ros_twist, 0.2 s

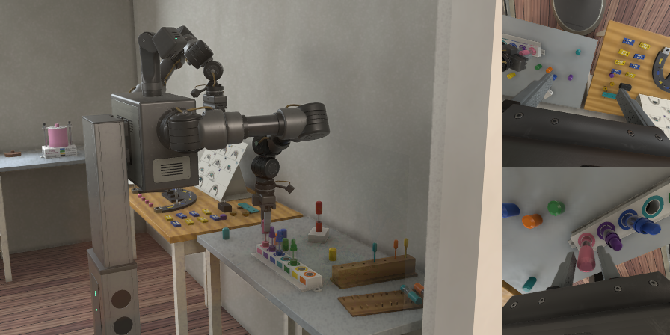R 392 -118 109, -1 0 -100, -27 -96 0, 38. L 331 159 422, 0 0 -100, 0 100 0, 110. Base. Camera -492 -1811 734, 43 88 -21, 90 -44 -2

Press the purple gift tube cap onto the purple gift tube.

right_twist: {linear: {x: 0.000, y: -0.002, z: 0.011}, angular: {x: 0.00, y: 0.00, z: 0.00}}
right_gripper: {position: 0.038}
left_twist: {linear: {x: 0.000, y: 0.000, z: 0.000}, angular: {x: 0.00, y: 0.00, z: 0.00}}
left_gripper: {position: 0.110}
cmd_vel: {linear: {x: 0.000, y: 0.000}, angular: {z: 0.00}}
